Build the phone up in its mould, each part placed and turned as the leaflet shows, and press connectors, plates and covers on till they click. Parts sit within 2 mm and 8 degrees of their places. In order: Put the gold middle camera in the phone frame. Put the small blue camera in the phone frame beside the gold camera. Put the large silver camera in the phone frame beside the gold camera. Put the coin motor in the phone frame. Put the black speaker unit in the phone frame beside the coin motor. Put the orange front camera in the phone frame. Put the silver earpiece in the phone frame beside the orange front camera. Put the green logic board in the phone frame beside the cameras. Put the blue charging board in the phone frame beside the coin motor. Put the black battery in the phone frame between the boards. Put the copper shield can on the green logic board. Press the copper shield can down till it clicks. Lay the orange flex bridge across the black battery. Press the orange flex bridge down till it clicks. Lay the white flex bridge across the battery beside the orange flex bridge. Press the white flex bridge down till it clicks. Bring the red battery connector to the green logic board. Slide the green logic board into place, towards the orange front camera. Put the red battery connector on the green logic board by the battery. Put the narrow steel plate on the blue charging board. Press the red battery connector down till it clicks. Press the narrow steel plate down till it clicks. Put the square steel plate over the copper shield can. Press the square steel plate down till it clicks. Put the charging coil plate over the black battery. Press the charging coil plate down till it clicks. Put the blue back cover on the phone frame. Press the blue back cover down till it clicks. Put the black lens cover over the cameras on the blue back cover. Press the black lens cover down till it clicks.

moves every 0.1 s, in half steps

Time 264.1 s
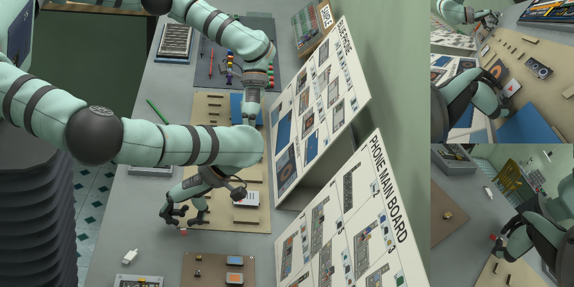C530 R495707527500600500400500501006t515526590i515553591m505537562e458640497 L529707617500600501501499600011t514478590i515444591m505463556e472647678

R496510497
R498512500
R498508500
R498504502
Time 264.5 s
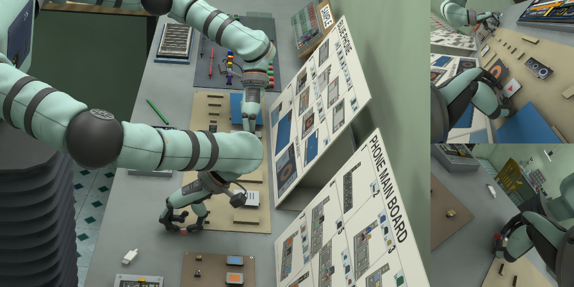C530 R495710527500600500400500501006t515526590i515553591m505537562e458642498 L529707617500600501501499600011t514478590i515444591m505463556e472647678

R498500502500500498500
hold
hold
Rt500504500i500496501
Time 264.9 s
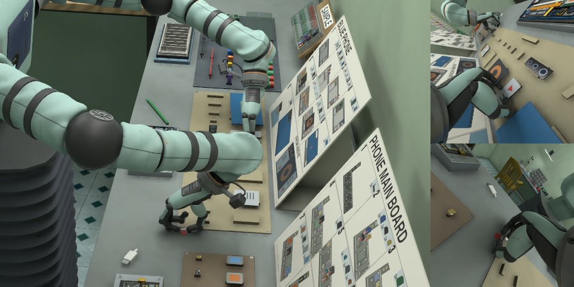C530 R495710527500600500400500501006t514526590i515552591m505537562e458642497 L529707617500600501501499600011t514478590i515444592m505463556e472647678

hold
Rt500504500i500496500
Rt500503500i500495500
Rt500498500i500499500
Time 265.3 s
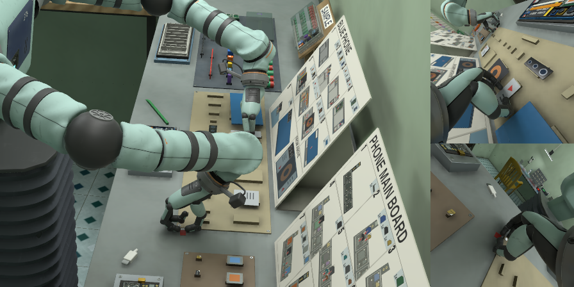C530 R495710527500600500400500501001t514529591i515549592m505537562e458642497 L529707617500600501501499600011t514478590i515444592m505463556e472647678

Rt500500499i500497499m500500499
Rt501503498i501496498m500500497
hold
Rt501505498i501496498m500500497
Rm500500497
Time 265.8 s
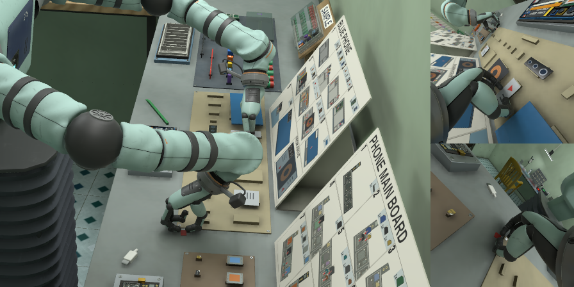C530 R495710527500600500400500501001t515529590i516548591m505537559e458642497 L529707617500600501501499600011t514478590i515444592m505463556e472647678

hold
Rm500500497
hold
R498496500
R498494500m500500498
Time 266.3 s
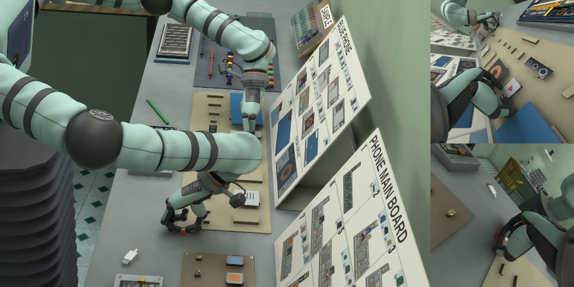C530 R495710527500600500400500501001t515529590i516548591m505537555e458642497 L529707617500600501501499600011t514478590i515444592m505463556e472647678

R498486502
R498476502
R494476509m500501498
R490482523
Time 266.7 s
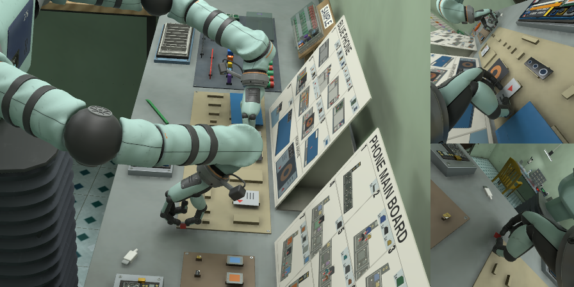C530 R494706528500600500400500501001t515529590i516548591m506537553e458640497 L529707617500600501501499600011t514478590i515444592m505463556e472647678

R485486544
R479486568
R475486583500502500500
R473486591
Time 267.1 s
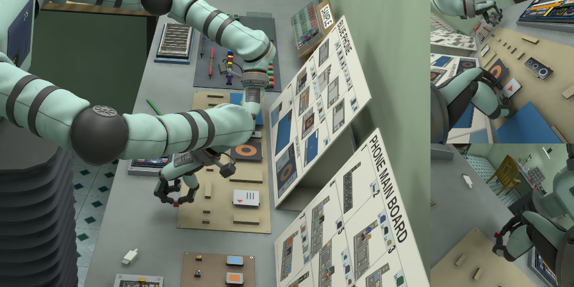C530 R490703544501600500400501502001t515529590i516548591m506538552e460641500 L529707617500600501501499600011t514478590i515444592m505463556e472647678

R471488595
R469490594e519530544
R471490595500502502500
R471490595
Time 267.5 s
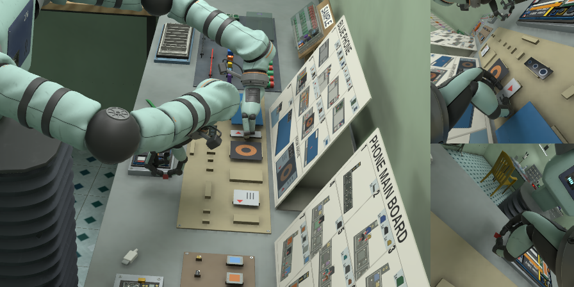C530 R484701565500600499400500502001t515529590i516548591m506538552e464647509 L529707617500600501501499600011t514478590i515444592m505463556e472647678

R471492595502502500500
R470494597
R471494595
R471496593
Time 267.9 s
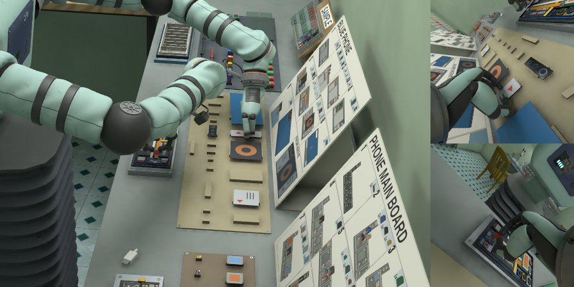C530 R478701586500600499400500503001t515529590i516548591m506538552e468651523 L529707617500600501501499600011t514478590i515444592m505463556e472647678

R472498589
R475500583502502498500e501522567
R479500566
R485502542
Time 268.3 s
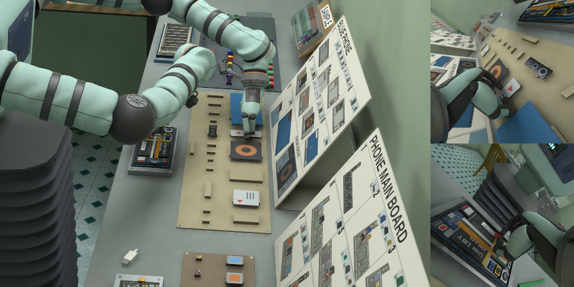C530 R473701601500600499400500504001t515529590i516548591m506538552e468655537 L529707617500600501501499600011t514477590i515444592m505463556e472647678

R492500523
R495498507
R498498500
hold
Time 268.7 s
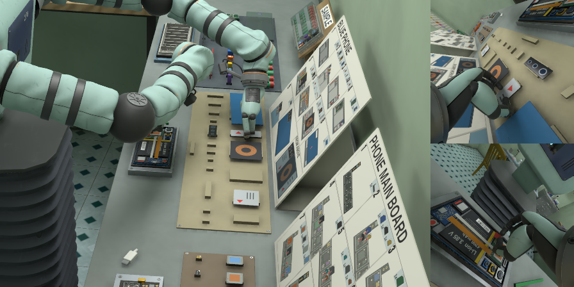C530 R472701605500600500400500504001t515529590i516548591m506538552e468656540 L529707617500600501501499600011t514477590i515444592m505463556e472647678

hold
hold
hold
R499498496
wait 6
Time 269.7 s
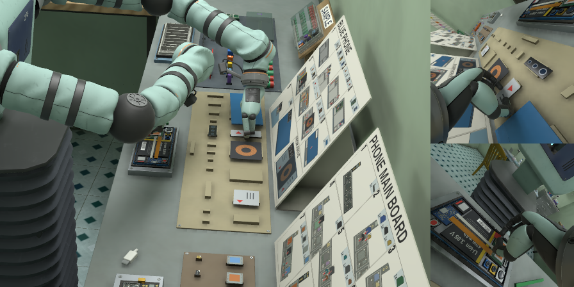C530 R472701604500600500400500504001t515529590i516548591m506538552e468656540 L529707617500600501501499600011t514477590i515444592m505463556e472647678

R496502499500504502500
R494508499500506502500
R496508499
R498506500
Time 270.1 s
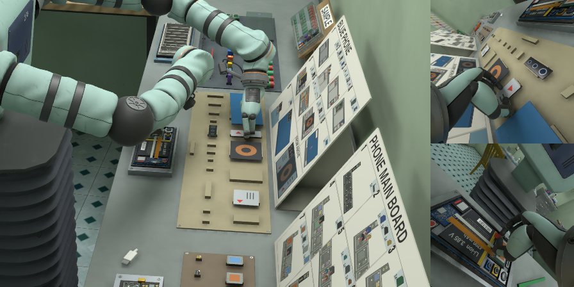C530 R472703604499600500400499506001t515529590i516548591m506538552e468657540 L529707617500600501501499600011t514477590i515444592m505463556e472647678

R498504500
hold
hold
hold
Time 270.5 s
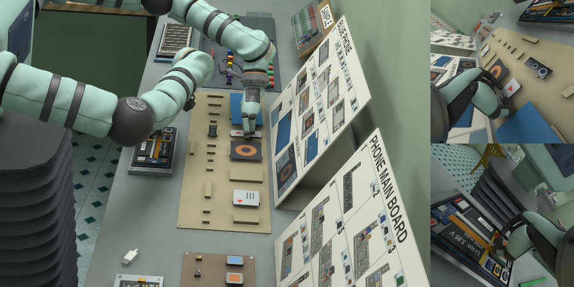C530 R472704604499600500400500506001t515529590i516548591m506538552e467657540 L529707617500600501501499600011t514477590i515444592m505463556e472647678

Rt500502499i500498499
Rt501500500i500499500
Rt500499500i500501500
Rt500498500i500502500
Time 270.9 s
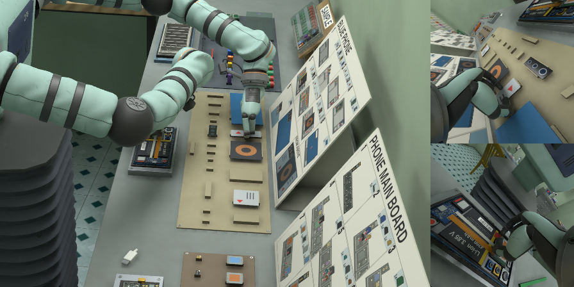C530 R472704604500600500400500506002t515528590i516548592m506538552e467657540 L529707617500600501501499600011t514477590i515444592m505463556e472647678

Rt500497500i500503500
Rt500498500i500504500m500499504
Ri499503500m500500505
Rt499500500m500500506
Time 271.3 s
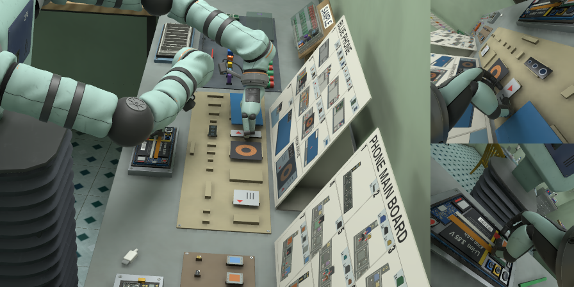C530 R472704604500600500400500506006t515526590i515552591m506537556e467657540 L529707617500600501501499600011t514477590i515444592m505463556e472647678

Rm500500505
Rm500500504
Rm500500503
hold
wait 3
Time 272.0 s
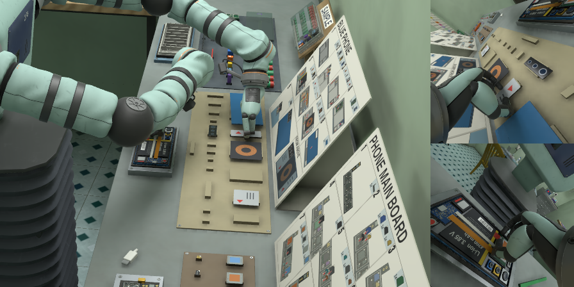C530 R472704604500600500400500506006t514526590i515553592m506537562e467657540 L529707617500600501501499600011t514477590i515444592m505463556e472647678

hold
R498494498
R496492497
R496494497500492500500
R496496497500480498500
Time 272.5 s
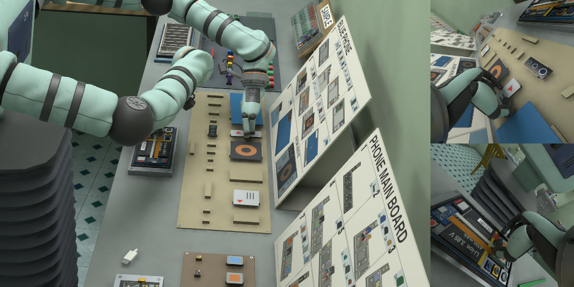C530 R472703604499600500400500504006t514526590i515553592m506537562e468657540 L529707617500600501501499600011t514477590i515444592m505463556e472647678

R496494499500466498500
R496494499498454498500
R496494499500446498500
R494492497500444498500
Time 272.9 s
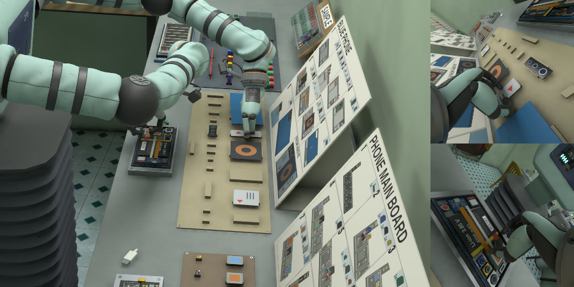C530 R471703604501600500404501471006t514526590i515553592m506537562e470648546 L529707617500600501501499600011t514477590i515444592m505463556e472647678

R494492497501444496500
R494494497501442496500
R494494497500442498500
R496492497502444498500e498468524
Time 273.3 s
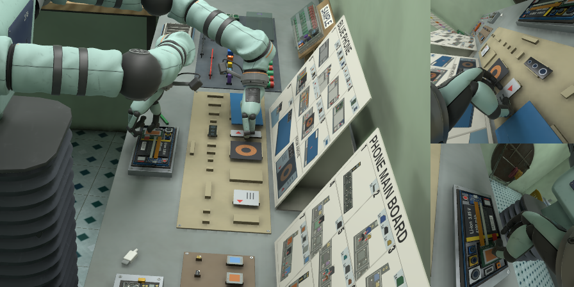C530 R471702604502600502426503433006t514526590i515553592m506537562e470639553 L529707617500600501501499600011t514477590i515444592m505463556e472647678

R496494497502442498500e497472518
R495494495502442498500
R494492497502448498500
R496494497502456498500
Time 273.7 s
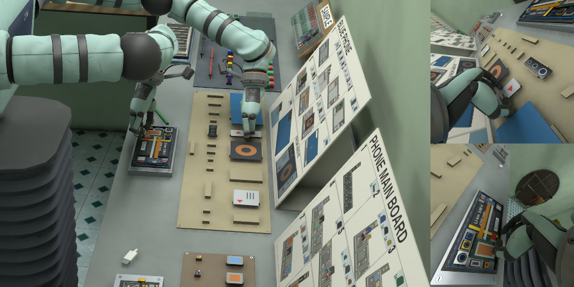C530 R470701604502600505461505408006t514526590i515553592m506537562e470632557 L529707617500600501501499600011t514477590i515444592m505463556e472647678

R496496497500468500500
R498496498500478500500
R498496498
hold
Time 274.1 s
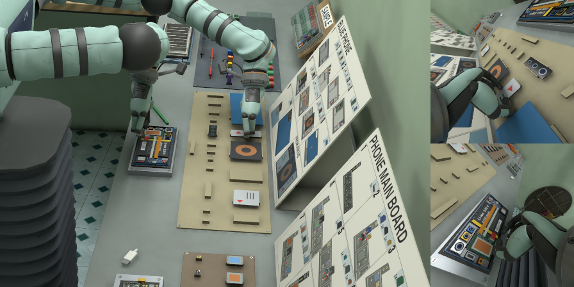C530 R470701603501600505478505402006t514526590i515553592m506537562e470629558 L529707617500600501501499600011t514477590i515444592m505463556e472647678

hold
hold
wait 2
R508506515509498497500
R516512529515498496500
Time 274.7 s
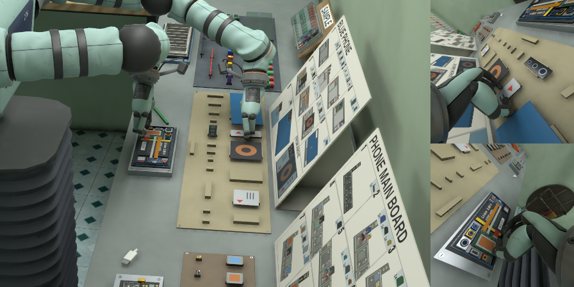C530 R471702605502600508479508403006t514526590i515553592m506537562e469630559 L529707617500600501501499600011t514477590i515444592m505463556e472647678

R509510520
R501506506
R498502498
R498502498
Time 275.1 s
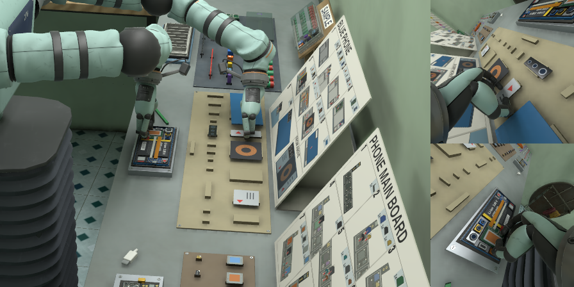C530 R472704608503599512479512403006t514526590i515553591m506537562e469631559 L529707617500600501501499600011t514477590i515444592m505463556e472647678

R498500498
hold
R498500498
hold
R498502498
Ri500501501
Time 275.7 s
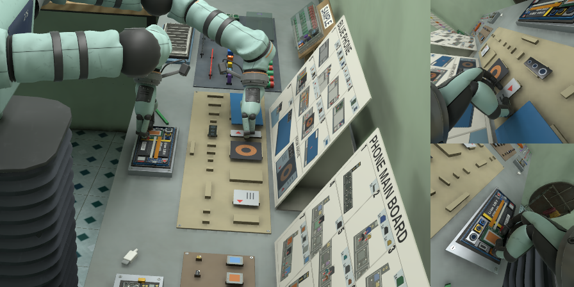C530 R472704608503599511479512403006t514526590i515552591m506537562e469632559 L529707617500600501501499600011t514477590i515444592m505463556e472647678

R498504498
hold
R498506500i499502502
Ri499502503
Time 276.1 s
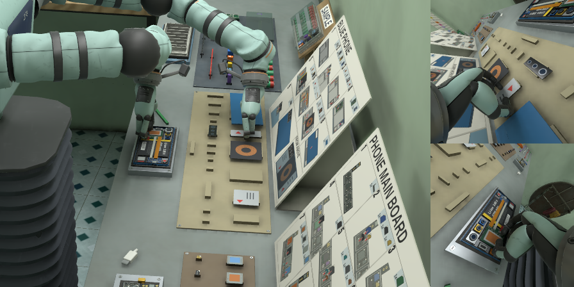C530 R472704608503599511479512403005t514526590i515551590m506537562e469632560 L529707617500600501501499600011t514477590i515444592m505463556e472647678

R500508498502500500500i499503503
R498510500i499503503
Ri499504504
R500508500
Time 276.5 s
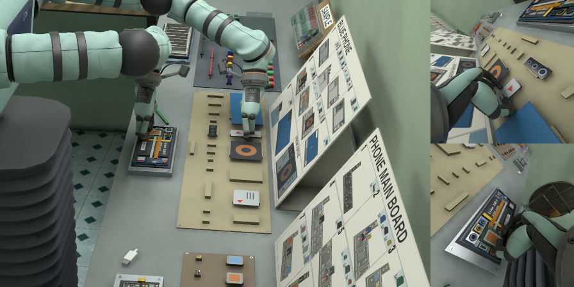C530 R472705608503599511479512403005t514526590i515551590m506537562e469632559 L529707617500600501501499600011t514477590i515444592m505463556e472647678

hold
Ri498505505
hold
R500506500i498506505
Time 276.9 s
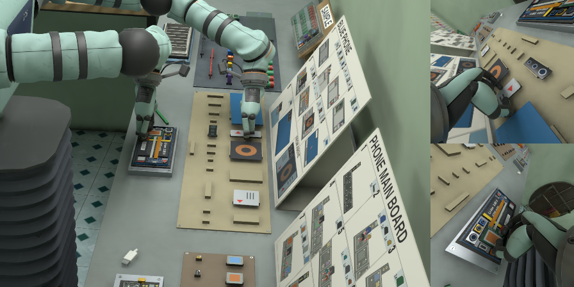C530 R472704608503599511479512403005t514526590i515551590m506537562e469632560 L529707617500600501501499600011t514477590i515444592m505463556e472647678

R498502500i498506505
R498502500i498506505
R498500498
hold
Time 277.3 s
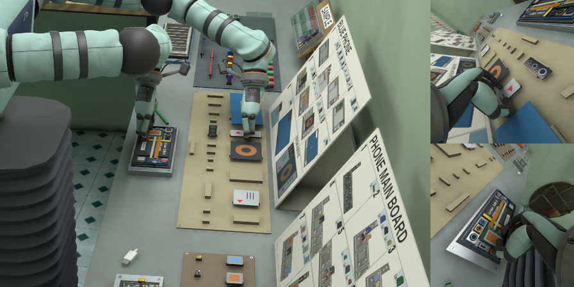C530 R472704608503599512479512403006t514526590i515553593m506537562e469632559 L529707617500600501501499600011t514477590i515444592m505463556e472647678

R497500495i499506503
hold
R497500495i499506502
R497496495
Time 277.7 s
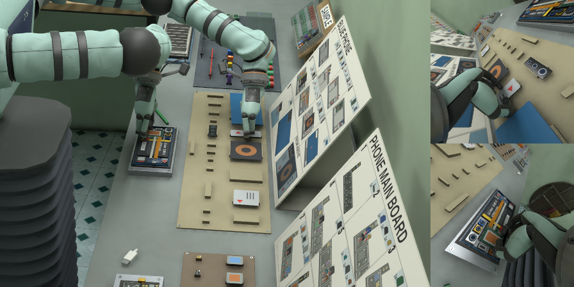C530 R472703607503599512479512403007t514526590i514554594m506537562e469631559 L529707617500600501501499600011t514477590i515444592m505463556e472647678

R497492493500500500500i499505501
R490486484494500501500i499503500
R484480475487500504500i500498498
R487486480489500502500i501496497
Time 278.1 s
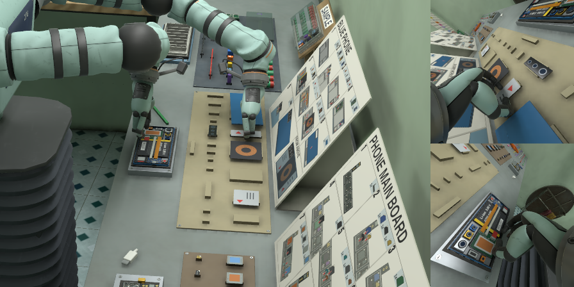C530 R470701604501600506479506402008t514526590i514557593m506537562e470629558 L529707617500600501501499600011t514477590i515444592m505463556e472647678

R495494491i501496498
Lt499498499i501505498
hold
Ri500499500
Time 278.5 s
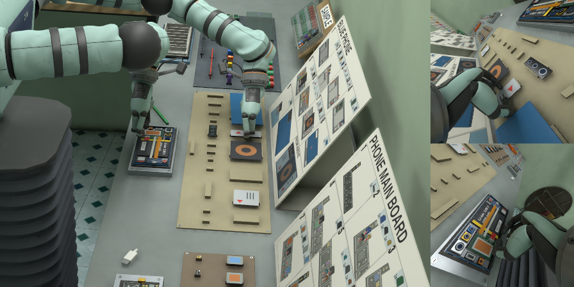C530 R470701603501600505479505402007t514526590i515554592m506537562e469628558 L529707617500600501501499600011t514478590i515444591m505463556e472647678

hold
hold
hold
R510486487t500496500i500503499 L496496499
R527472472500498500500t499491501i499509499 L496492499
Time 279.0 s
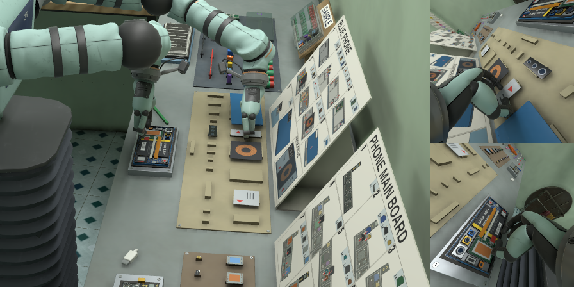C530 R472699602501600505479505402009t514524590i515555591m506537562e470627557 L529707617500600501501499600011t513478590i515444591m505463556e472647678

R544468454498496500500t499487501i498514500 L498484498
R560472441498496500500t499487502i498515502e505472456 L495478495
R570476432498494500500t499489501e504476452 L483480489
R574480429498494502500t499493501 L473486481
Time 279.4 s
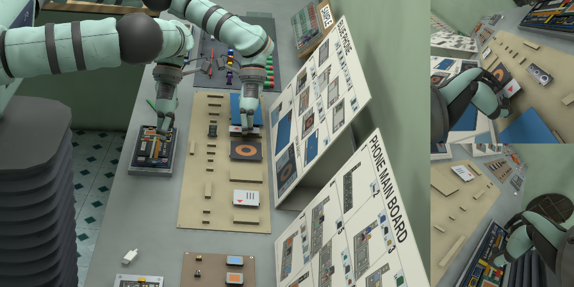C530 R486693589500600504483504402032t513510592i513571593m506537562e471620548 L527704616500600501501499600011t513478590i515444591m505463556e472645680

R576488427498494500500 L454490468
R577494425496494499500 L438490458e498484514
R577500425496494499500 L429488452498502500500e500480510
R576506427498494498500 L423490447
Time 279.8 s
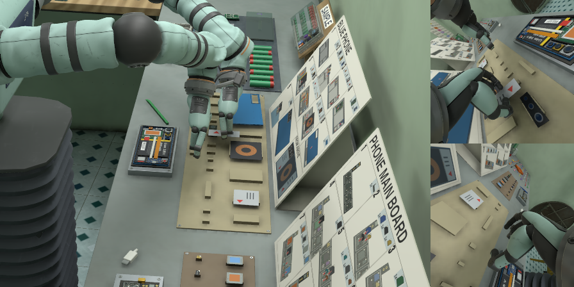C530 R504693572499600502487502401034t512507593i513571593m506537562e471617540 L514702606501600500502500600011t513478590i515444591m505463556e472641684

R576512427498492498500 L423492447
R574518427496492499500 L423490447500502502500
R569524434 L423492447
R562528443498496498500 L421494447500502500500
